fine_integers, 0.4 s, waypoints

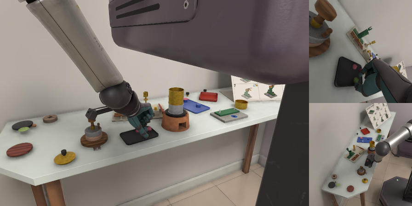R 394 27 26, -6 -39 -92, 92 -39 11, 9, tips 15 29 124, 15 64 125, 6 44 74, -10 41 66, -21 39 60. Base. Camera -145 239 352, 85 -39 -36, -42 -91 0
39409,2690,2562,23562,15269,-3860,928,1514,2939,12434,1516,6365,12527,627,4369,7411,-976,4052,6578,-2134,3915,5976,0,0,0

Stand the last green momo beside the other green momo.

39394,2708,2543,23514,15358,-3868,176,1514,3439,12434,1579,5873,12531,621,4358,7409,-960,4052,6456,-2125,3919,5945,-10,49,3
